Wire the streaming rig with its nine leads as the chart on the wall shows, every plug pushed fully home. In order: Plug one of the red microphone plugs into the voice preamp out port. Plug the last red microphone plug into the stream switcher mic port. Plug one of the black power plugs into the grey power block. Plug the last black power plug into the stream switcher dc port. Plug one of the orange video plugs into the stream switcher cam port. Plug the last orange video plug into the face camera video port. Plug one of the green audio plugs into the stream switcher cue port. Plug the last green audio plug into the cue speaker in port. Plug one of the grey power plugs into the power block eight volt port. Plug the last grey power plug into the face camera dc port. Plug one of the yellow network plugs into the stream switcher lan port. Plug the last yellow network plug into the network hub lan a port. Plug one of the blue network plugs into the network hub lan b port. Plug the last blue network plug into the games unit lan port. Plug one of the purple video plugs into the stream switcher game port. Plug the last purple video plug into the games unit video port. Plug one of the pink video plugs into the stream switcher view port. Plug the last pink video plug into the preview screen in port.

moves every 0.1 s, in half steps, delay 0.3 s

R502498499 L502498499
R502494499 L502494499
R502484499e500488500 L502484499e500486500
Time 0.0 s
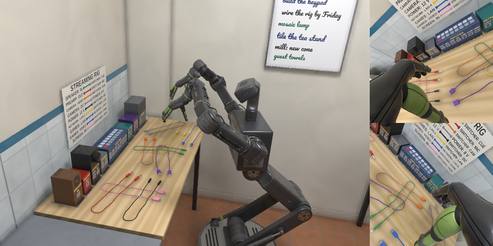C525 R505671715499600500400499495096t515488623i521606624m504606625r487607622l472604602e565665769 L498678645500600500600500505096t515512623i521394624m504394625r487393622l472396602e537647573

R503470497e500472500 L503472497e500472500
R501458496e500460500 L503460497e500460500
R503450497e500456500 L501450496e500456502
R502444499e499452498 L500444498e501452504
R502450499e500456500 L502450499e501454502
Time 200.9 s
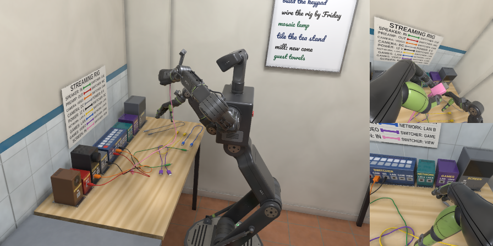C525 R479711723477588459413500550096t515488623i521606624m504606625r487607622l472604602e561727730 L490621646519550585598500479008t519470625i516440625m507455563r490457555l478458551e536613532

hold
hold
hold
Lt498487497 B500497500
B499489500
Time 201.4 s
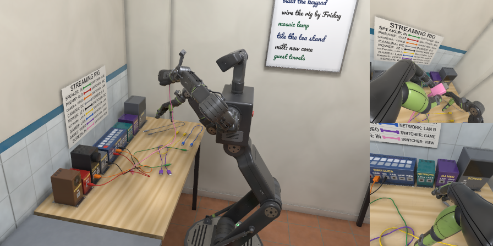C525 R478711723477588459413500550096t515488623i521606624m504606625r487607622l472604602e561727730 L489621645519550585598500479008t518470625i516440625m507455563r490457555l478458551e536614531

L503498505 B497476500
B495464500
B494453500
B494446500
B494442500
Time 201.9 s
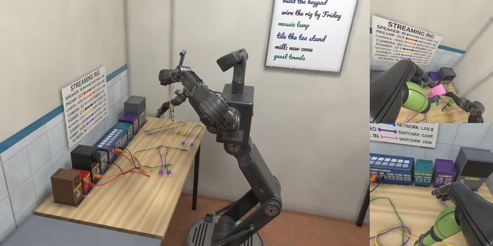C525 R480710728477588459413500550096t515488623i521606624m504606625r487607622l472604602e562727735 L490622650519549585598500479008t516471625i516440625m507455563r490457555l478458551e538613536

B493441500
B493443501
B494448501
Lt501486496 B495455500
B496464500
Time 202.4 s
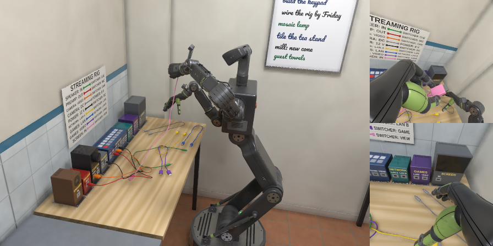C525 R490711758477588458413500550096t515488623i521606624m504606625r487607622l472604602e572727762 L501622681518550585598500479008t516471625i516440625m507455563r490457555l478458551e547613563

B497476500
B499489500
hold
hold
L501498496
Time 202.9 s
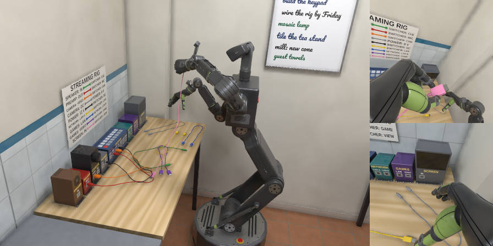C525 R497711777476588458413500550096t515488623i521606624m504606625r487607622l472604602e578727783 L508621700518550584598500479008t516471625i516440625m507455563r490457555l478458551e554614584

hold
hold
hold
hold
hold
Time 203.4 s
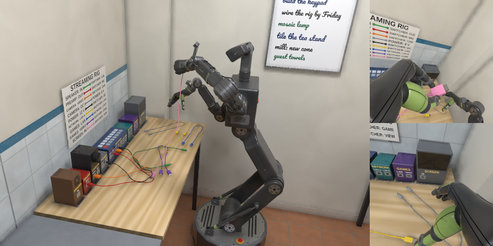C525 R496711776477588459413500550096t515488623i521606624m504606625r487607622l472604602e579727783 L507621698518550585598500479008t516471625i516440625m507455563r490457555l478458551e554613584

hold
hold
hold
hold
hold
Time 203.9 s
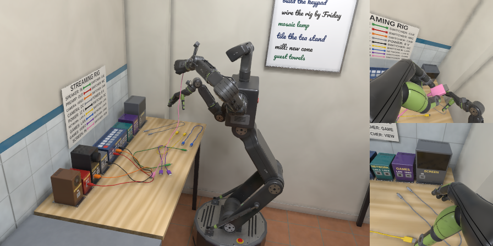C525 R496711776477588459413500550096t515488623i521606624m504606625r487607622l472604602e579727783 L507621698518550585598500479008t516471625i516440625m507455563r490457555l478458551e554613585

hold
hold
hold
hold
hold
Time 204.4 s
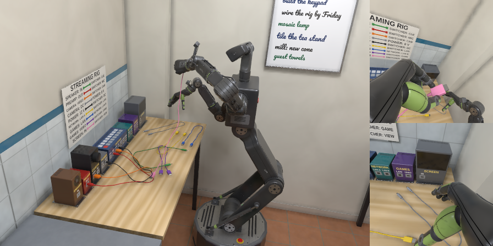C525 R496711776477588459413500550096t515488623i521606624m504606625r487607622l472604602e579727783 L507621698518550585598500479008t516471625i516440625m507455563r490457555l478458551e554613585

hold
hold
Lt502486496i502513496
hold
hold
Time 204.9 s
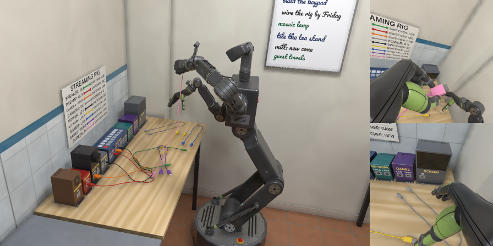C525 R496711776477588459413500550096t515488623i521606624m504606625r487607622l472604602e579727783 L507621698518550585598500479008t516471625i516440625m507455563r490457555l478458551e554613584

L504490501
L506480501
L506472501
L506470501
L506470501
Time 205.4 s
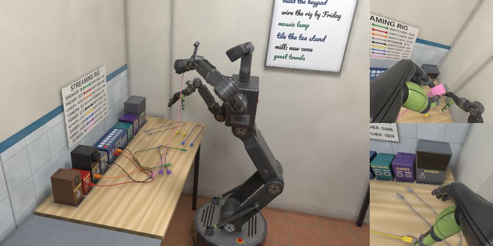C525 R496711776477588459413500550096t515488623i521606624m504606625r487607622l472604602e579727783 L507620698518550585598500479008t517470625i515439625m507455563r490457555l478458551e554613585

L506470501
L504470501
L504470501
L506472501
L506474501
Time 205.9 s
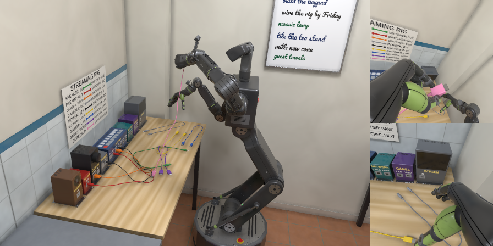C525 R496711776477588459413500550096t515488623i521606624m504606625r487607622l472604602e579727783 L508613699518550585598500479008t517470625i515439625m507455563r490457555l478458551e555611586

L504480501
hold
hold
hold
hold
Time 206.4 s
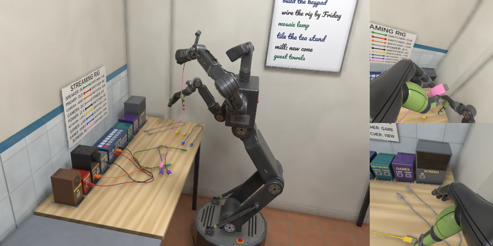C525 R496711776477588459413500550096t515488623i521606624m504606625r487607622l472604602e579727783 L508607699518550585598500479008t517470625i515439625m507455563r490457555l478458551e555609587

hold
L504496501
hold
hold
hold
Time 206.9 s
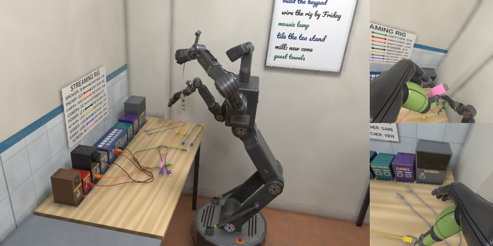C525 R496711776477588459413500550096t515488623i521606624m504606625r487607622l472604602e579727783 L508607699518550585598500479008t517470625i515439625m507455563r490457555l478458551e555609588

hold
hold
hold
hold
hold
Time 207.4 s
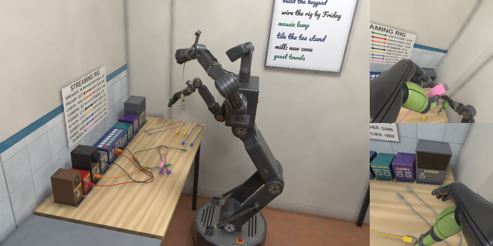C525 R496711776477588459413500550096t515488623i521606624m504606625r487607622l472604602e579727783 L508607699518550585598500479008t517470625i515439625m507455563r490457555l478458551e555609588

L498492483500498500500
L489484467
L481478448500496500500
L475474439500494500500t500487496
L474472436500494500500
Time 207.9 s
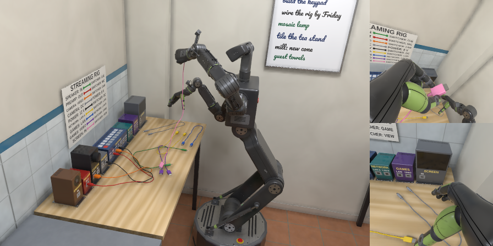C525 R496711776477588458413500550096t515488623i521606624m504606625r487607622l472604602e579727783 L507606697518550585598500480008t517470625i515439625m507455563r490457555l478458551e555610587

L476472437500494500500
L476474437500494502500
L474474436500494502500
L472476436500494500500
L471478438500494500500
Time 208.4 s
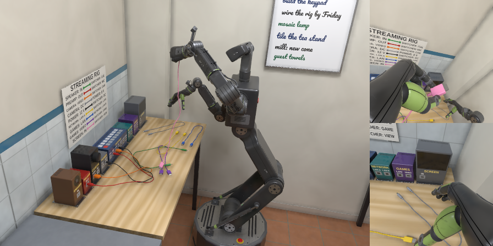C525 R496711776477588459413500550096t515488623i521606624m504606625r487607622l472604602e579727783 L500600680513550586599500485008t516470625i515439625m507455563r490457555l478458551e556616582

L471482438498494500500
L472484436498494500500
L470486436500494500500
L469486437500494500500
L471484438500494500500
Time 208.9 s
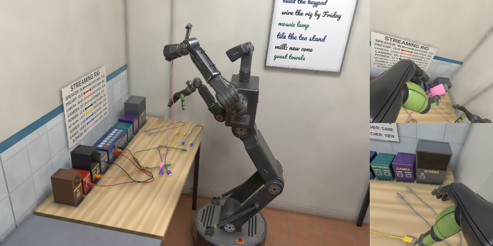C525 R496711776477588459413500550096t515488623i521606624m504606625r487607622l472604602e579727783 L491594663509550586599500490008t516470625i515439625m507455563r490457555l478458551e556620580

L472480442500494502500t501485496i503515495
L476472451t500487496i502514495
L482464463500498500500
L490460479500498500500
L499462494t501486496
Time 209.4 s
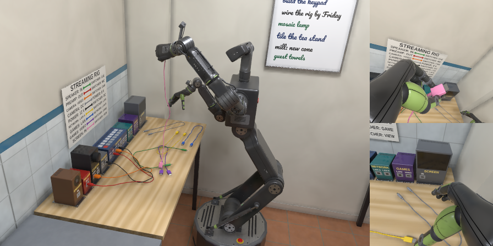C525 R496711776477588459413500550096t515488623i521606624m504606625r487607622l472604602e579727783 L482591646504550587600500495008t516470625i516439625m507455563r490457555l478458551e555621580

L504476501
hold
hold
L502498500
hold
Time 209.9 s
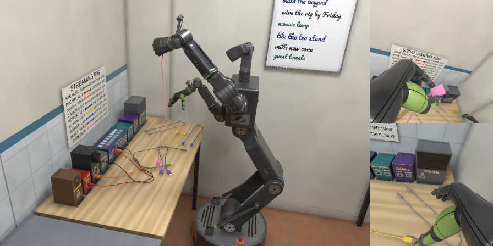C525 R496711776477588459413500550096t515488623i521606624m504606625r487607622l472604602e579727783 L480583641503550587600500496008t516470625i516440625m507455563r490457555l478458551e554615584

hold
hold
hold
hold
hold
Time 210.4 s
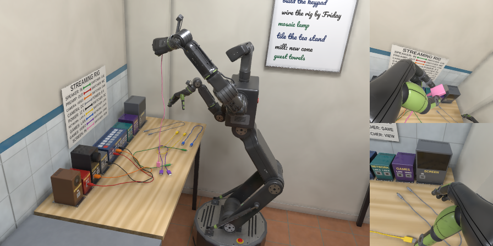C525 R496711776477588459413500550096t515488623i521606624m504606625r487607622l472604602e579727783 L480583641503550587600500496008t516470625i516440625m507455563r490457555l478458551e554615584

hold
hold
hold
hold
hold
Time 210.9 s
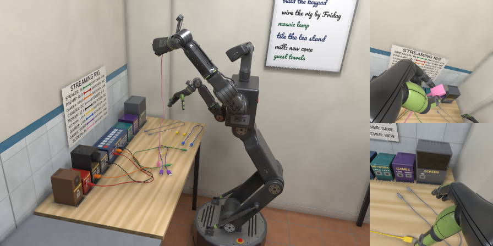C525 R496711776477588459413500550096t515488623i521606624m504606625r487607622l472604602e579727783 L480583641503550587600500496008t516470625i516440625m507455563r490457555l478458551e554615584

hold
hold
hold
hold
hold
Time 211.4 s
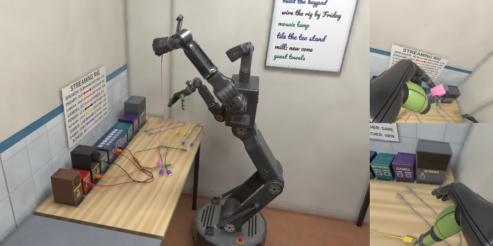C525 R496711776477588459413500550096t515488623i521606624m504606625r487607622l472604602e579727783 L480583641503550587600500496008t516470625i516440625m507455563r490457555l478458551e554615584

B500502500
B501509500
B503519500
Lt502486496i502513496 B505531500
B506541500
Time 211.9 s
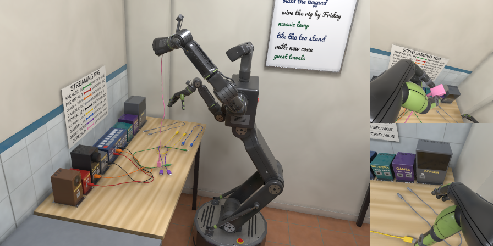C525 R496711776477588458413500550096t515488623i521606624m504606625r487607622l472604602e579727783 L480583641503550587600500496008t516470625i516440625m507455563r490457555l478458551e554615583

B507549499
B508554499
B508556499
B507555500
B507551500
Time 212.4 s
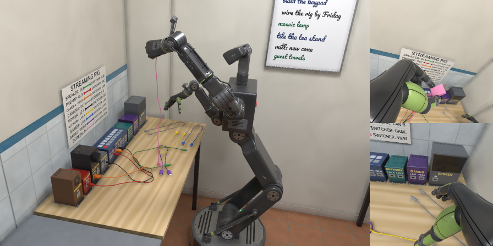C525 R489711756476588459413500550096t515488623i521606624m504606625r487607622l472604602e572727766 L473583622503550587600500496008t516470624i515439625m507455563r490457555l478458551e547615567

B507546500
B506538500
B504529500
B502517500
hold
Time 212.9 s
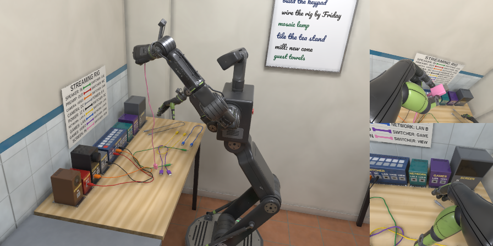C525 R480710730476588459413500550096t515488623i521606624m504606625r487607622l472604602e563727740 L463583595504550587600500496008t516470624i515439625m507455563r490457555l478458551e538615540

hold
hold
hold
hold
hold
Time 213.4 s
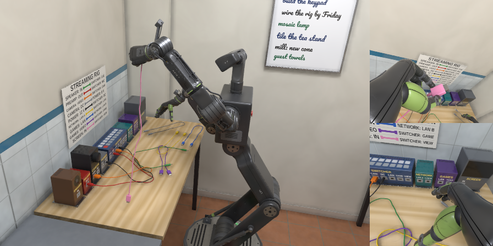C525 R478711726476588459413500550096t515488623i521606624m504606625r487607622l472604602e561727732 L462583591503550586600500496008t516470624i515439625m507455563r490457555l478458551e535615533

hold
hold
hold
hold
L502498500
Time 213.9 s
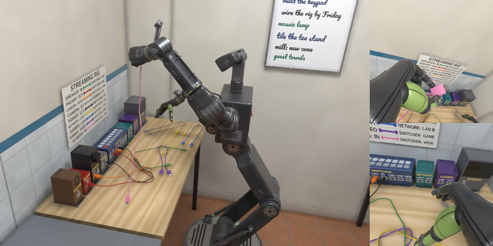C525 R477711725477588459413500550096t515488623i521606624m504606625r487607622l472604602e560727732 L461583590504550587600500496008t516470624i515439625m507455563r490457555l478458551e535615533

hold
hold
R502498500
hold
hold
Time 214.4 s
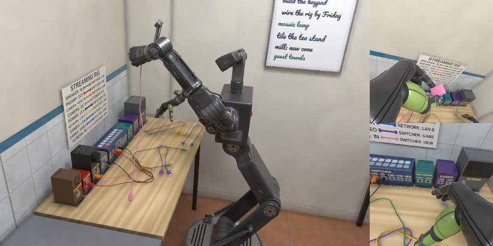C525 R478711725477588459413500550096t515488623i521606624m504606625r487607622l472604602e560727732 L461583590504550587600500496008t516470624i515439625m507455563r490457555l478458551e535615533

hold
hold
hold
hold
hold
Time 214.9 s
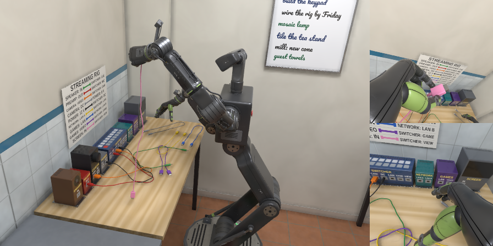C525 R478711725477588459413500550096t515488623i521606624m504606625r487607622l472604602e560727732 L461583590503550587600500496008t516470624i515439625m507455563r490457555l478458551e535615533

hold
hold
hold
hold
hold
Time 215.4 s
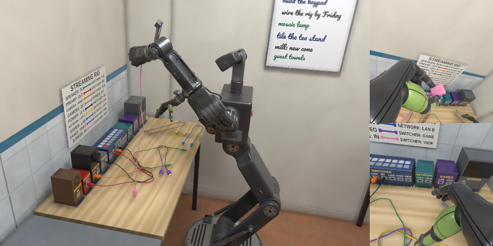C525 R478711725477588459413500550096t515488623i521606624m504606625r487607622l472604602e560727732 L461583590504550587600500496008t516470624i515439625m507455563r490457555l478458551e535615533

hold
hold
hold
hold
hold
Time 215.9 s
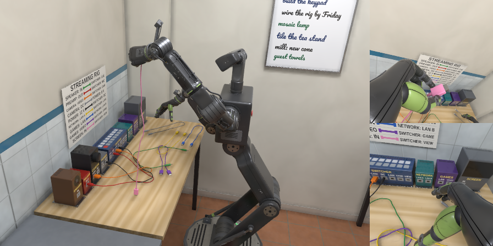C525 R478711725477588459413500550096t515488623i521606624m504606625r487607622l472604602e560727732 L461583590504550587600500496008t516470624i515439625m507455563r490457555l478458551e535615533

L489506502
L474518498
L465528490
L466536480500498500500
L469546464500494500500
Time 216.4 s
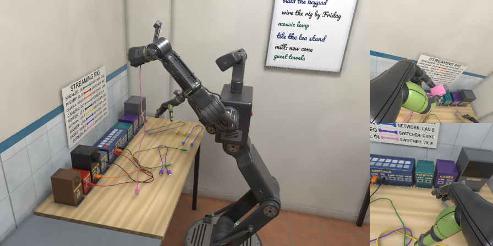C525 R478711725476588459413500550096t515488623i521606624m504606625r487607622l472604602e560727732 L459584590504550587600500496008t516470624i515439625m507455563r490457555l478458551e534615533

L477556449502494500500
L483560439502492500500
L485566431502492500500
L486566429500492500500
L486568429500492500500
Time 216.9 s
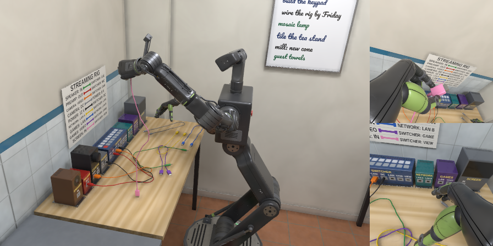C525 R478711725476588459413500550096t515488623i521606624m504606625r487607622l472604602e560727732 L450597581501549587600500499008t516470624i515439625m507455563r490457555l478458551e532622530

L485568431500492500500
L487566431502492500500
L488566429502492500500
L488568429500492500500
L493570431500492500500
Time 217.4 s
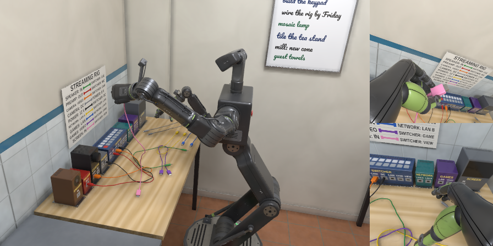C525 R478711725477588459413500550096t515488623i521606624m504606625r487607622l472604602e560727732 L445616561494548587600500507008t516470624i515439625m507455563r490457555l478458551e535636523

L503572433500494500500
L517574436498496500500
L529576439
L534578440498500501500
L538578443496500501500
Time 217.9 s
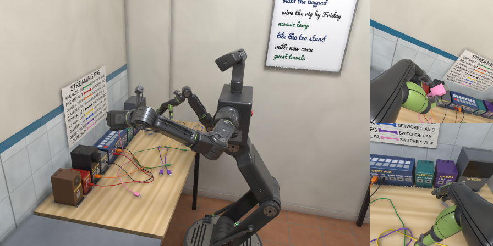C525 R478711725477588459413500550096t515488623i521606624m504606625r487607622l472604602e560727732 L443635542489547587599500513008t516470624i515439625m507455563r490457555l478458551e537648520

L538580449
L542580459494502499500t501486496i503516494e523550499
L551580477492506498500t500487497i502514495e528556502
L557582501490510500500t501484496i503517494e534566506
L559580522488512499500t501486496i502514495
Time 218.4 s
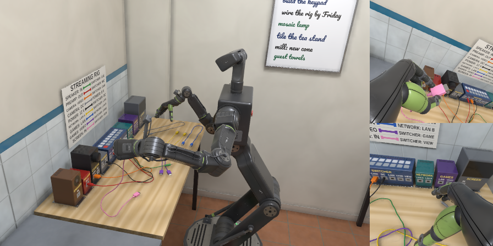C525 R478711725477588459413500550096t515488623i521606624m504606625r487607622l472604602e560727732 L452657526488549586599500514008t516470624i515439625m507455563r490457555l478458551e543665518

L560574534486514499500
L560574543486514499500t501483495i503516494
L557574546484514498500t501481494i503519493
L550574551484514500500t502478493i504522491
L542572559484512500500t502475491i504524489
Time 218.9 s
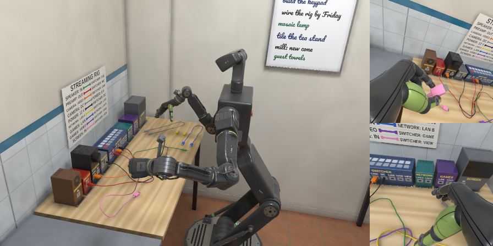C525 R478711725476588459413500550096t515488623i521606624m504606625r487607622l472604602e560727732 L467680529497558581600500504008t516471625i516440625m507455563r490457555l478458551e552683521

L531572569482510500500t502472490i505526488e546538523
L523568577481508502500t502475491i503525489e542530522
L518568580481508502500t503483495i499517493
L516568580481508502500t505485496i501514495
L516568580481508502500t504486496i501513495
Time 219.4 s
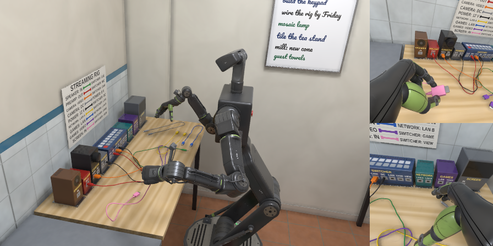C525 R478710725476588459413500550096t515488623i521606624m504606625r487607622l472604602e560727732 L478701544505571571600500493007t514470625i518440625m507455563r490457555l478458551e565697527

L516568580481508502500t503483495i502516494
L516568580481506502500t501484495i502514495
L518568580483506504500t501482495i503517494
L518568580483506504500t501479493i503520492
L516568580481508504500t501476492i504522491
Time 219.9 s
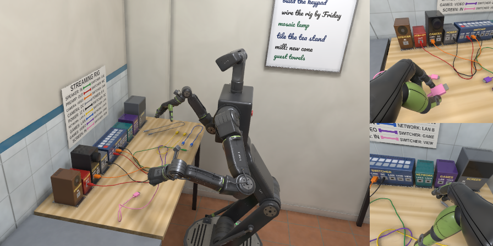C525 R478711725476588459413500550096t515488623i521606624m504606625r487607622l472604602e560727732 L483720565509582557599499486008t517471625i516440625m507455563r490457555l478458551e574704533

L516564573483506504500t502474490i505525489
L513556567485504505500t502471489i505527487
L512548556487502503500
L510542547489502504500t502472489
L508534537489502502500t502475491i504524489
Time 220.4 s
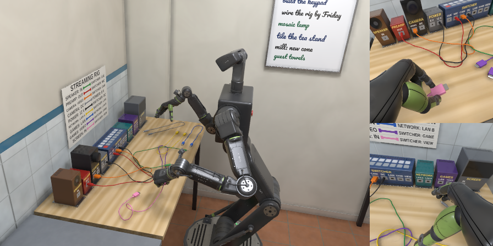C525 R478710725476588459413500550096t515488623i521606624m504606625r487607622l472604602e560727732 L487739585509590542598500480007t517470625i516440625m507455563r490457555l478458551e578709539

L505526530492500500500t501483495i502517494
L504514517496500501500t501487497i502513496
hold
Lt501486496
hold
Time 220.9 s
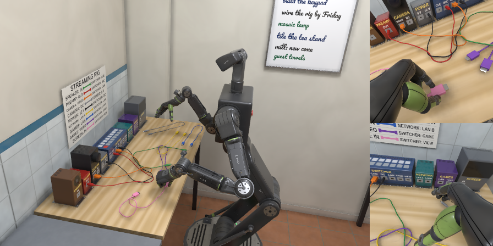C525 R478711725476588459413500550096t515488623i521606624m504606625r487607622l472604602e560727732 L489749595508594533598500479008t517470625i516440625m507455563r490457555l478458551e578715544

hold
hold
L500498500
hold
hold
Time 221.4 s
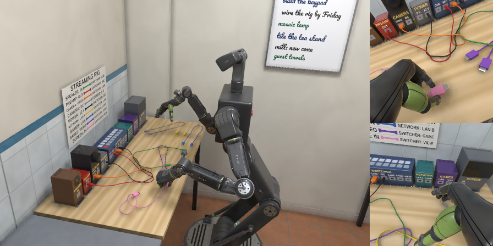C525 R478711725476588459413500550096t515488623i521606624m504606625r487607622l472604602e560727732 L489749595507594533598500479008t517470625i516440625m507455563r490457555l478458551e579715545

hold
hold
hold
L500506502
L499514504t501487496
